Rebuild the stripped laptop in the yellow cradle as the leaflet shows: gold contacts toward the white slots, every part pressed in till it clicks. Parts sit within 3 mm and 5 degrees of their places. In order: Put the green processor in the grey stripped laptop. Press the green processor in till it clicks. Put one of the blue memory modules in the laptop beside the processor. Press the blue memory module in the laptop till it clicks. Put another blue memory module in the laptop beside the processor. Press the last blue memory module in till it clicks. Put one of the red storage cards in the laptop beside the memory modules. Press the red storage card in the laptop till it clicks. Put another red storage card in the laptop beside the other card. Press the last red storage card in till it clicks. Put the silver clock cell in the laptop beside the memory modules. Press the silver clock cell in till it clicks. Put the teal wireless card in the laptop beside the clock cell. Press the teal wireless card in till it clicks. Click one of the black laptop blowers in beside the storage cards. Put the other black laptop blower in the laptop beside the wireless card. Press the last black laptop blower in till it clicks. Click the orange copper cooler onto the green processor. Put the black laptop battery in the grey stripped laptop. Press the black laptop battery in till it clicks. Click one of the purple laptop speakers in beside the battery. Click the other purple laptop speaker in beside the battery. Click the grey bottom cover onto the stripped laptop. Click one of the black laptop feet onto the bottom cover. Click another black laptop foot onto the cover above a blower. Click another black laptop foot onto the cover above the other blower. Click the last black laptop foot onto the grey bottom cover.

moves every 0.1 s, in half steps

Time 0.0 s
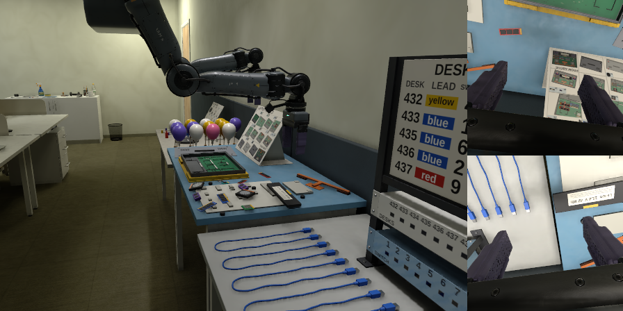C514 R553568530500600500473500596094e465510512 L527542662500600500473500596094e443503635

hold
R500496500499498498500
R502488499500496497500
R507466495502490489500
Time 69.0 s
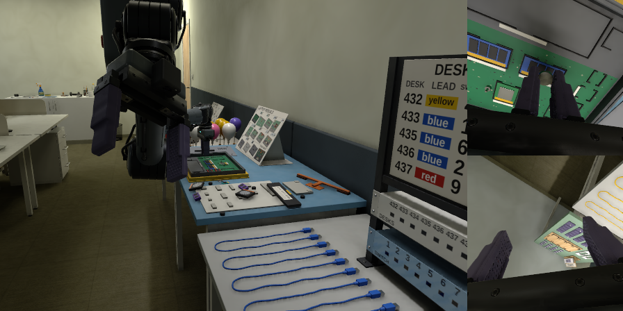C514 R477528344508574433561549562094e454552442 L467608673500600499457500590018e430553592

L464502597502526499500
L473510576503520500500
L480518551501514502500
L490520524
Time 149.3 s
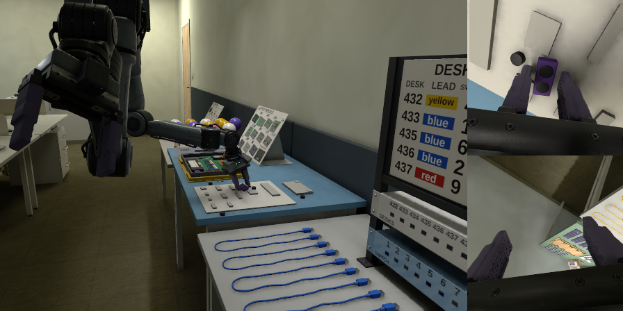C514 R453528348508574433561549562094e430552446 L514619581528595514414531459036e412553575

L500502500
L500502500500500500480
L500500500
hold
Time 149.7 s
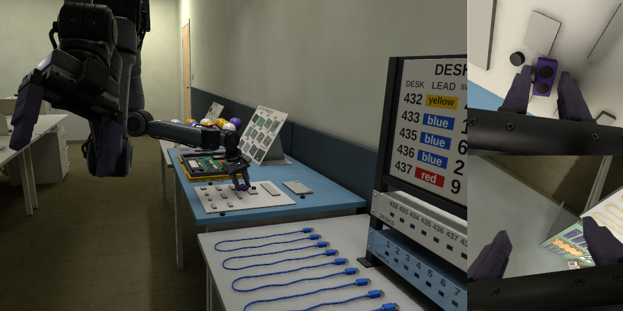C514 R453528348508574433561549562094e430552446 L514619581528595514414531459036e412553575

hold
hold
hold
hold
hold
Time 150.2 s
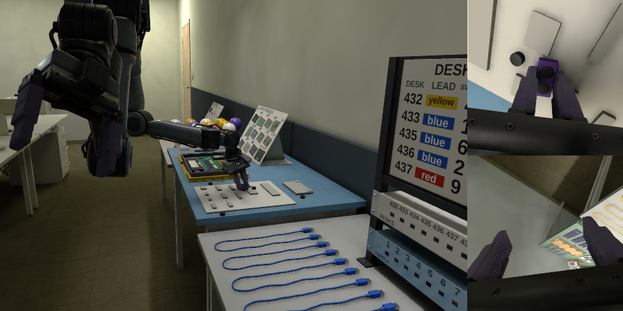C514 R453528348508574433561549562094e430552446 L514619581528595514414531459023e412553575

L496490505500500503490
L489478515496500508500
L473458541491502519500
L457442567487504527500
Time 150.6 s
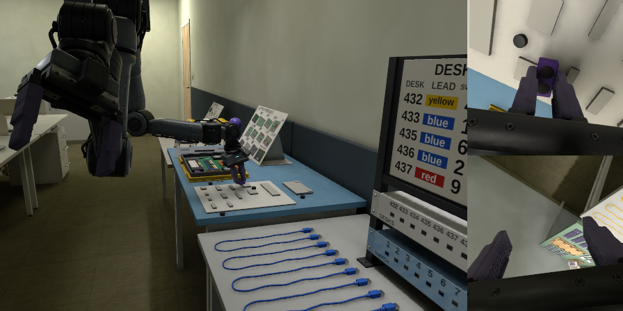C514 R453528348508574433561549562094e430552446 L509613587519598510411521459023e412553579

L443448590485504530500
L434468601487504529500
L431486603490504520500
L430496604494504512500
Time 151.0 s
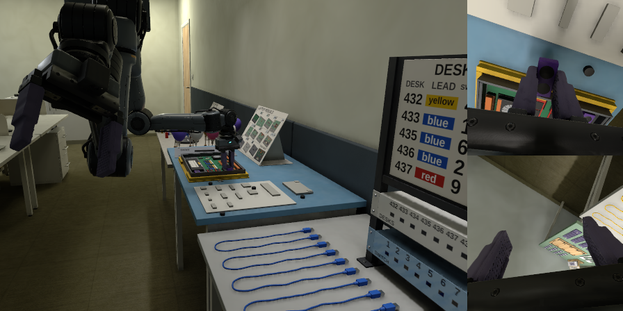C514 R453528348508574433561549562094e430552446 L496606609502600500408502461023e410554589

L430500604497504507500
L432500605500504503500
L432502605501506502500
L431500603
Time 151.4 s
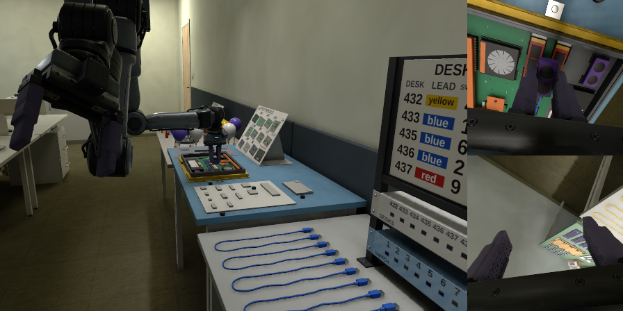C514 R453528348508574433561549562094e430552446 L481606632500600500406500465023e404554590

L431500603501504502500
L432500605500506500500
L432500605
L432500605503504500500
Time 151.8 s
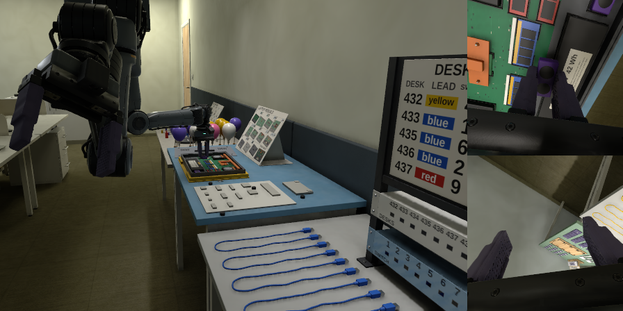C514 R453528348508574433561549562094e430552446 L466606655501600499405500468023e404554591

L432500605503506500500
L432500605502504499500
L434500601502504499500
L439502593
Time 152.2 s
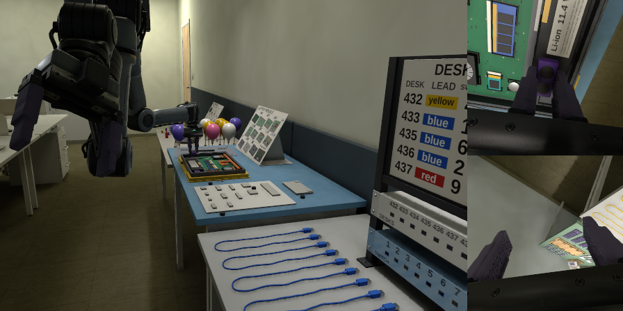C514 R453528348508574433561549562094e430552446 L451607678501600500404501471023e408553597

L450510575501504502500
L467518553
L483520527
L494516509
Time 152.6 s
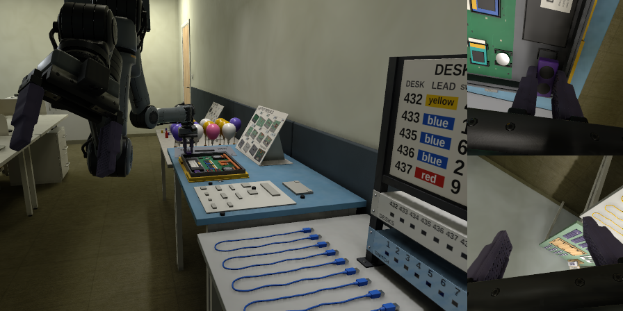C514 R453528348508574433561549562094e430552446 L445610688501600500404501473023e411551604

hold
hold
L500500500
L500500500498500501500
hold
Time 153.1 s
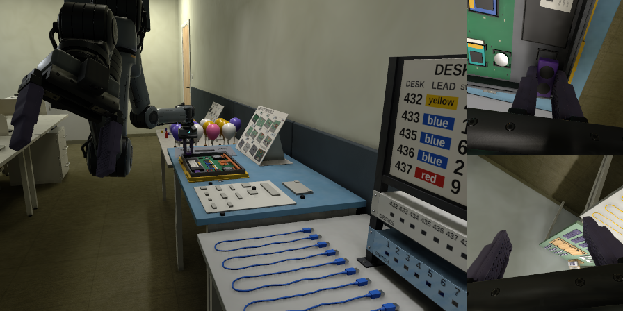C514 R453528348508574433561549562094e430552446 L445611688500600500404500473023e411551605

hold
L500504500
L500508500502500499500
L500512500
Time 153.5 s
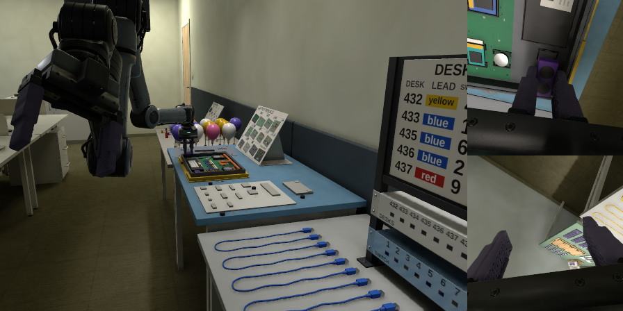C514 R453528348508574433561549562094e430552446 L445612688500600500404500473023e411551605

L502516499
L502518499
L500518500502500499500
L500516500
